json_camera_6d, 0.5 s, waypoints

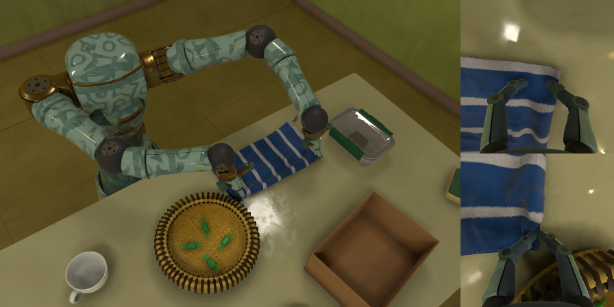R 28 112 1017, 28 60 75, 55 54 -63, 0, tips 0 -6 98, 0 4 99. L 237 -1 1116, 14 49 86, 56 68 -47, 19, tips 0 15 96, 0 -15 96. Camera 902, 4 -59 -81
{"right": {"position": [0.028, 0.112, 1.017], "rotation": [0.783, -0.595, 0.181, 0.555, 0.538, -0.635], "gripper": 0.000, "thumb": [0.000, -0.006, 0.098], "index": [0.000, 0.004, 0.099]}, "left": {"position": [0.237, -0.001, 1.116], "rotation": [0.815, -0.550, 0.182, 0.563, 0.678, -0.473], "gripper": 0.019, "thumb": [0.000, 0.015, 0.096], "index": [0.000, -0.015, 0.096]}}

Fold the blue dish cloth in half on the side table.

{"right": {"position": [0.028, 0.112, 1.017], "rotation": [0.784, -0.594, 0.181, 0.555, 0.539, -0.634], "gripper": 0.000, "thumb": [0.000, 0.015, 0.086], "index": [0.000, -0.025, 0.079]}, "left": {"position": [0.240, 0.003, 1.112], "rotation": [0.815, -0.550, 0.183, 0.563, 0.677, -0.473], "gripper": 0.021, "thumb": [0.000, 0.016, 0.096], "index": [0.000, -0.016, 0.096]}}
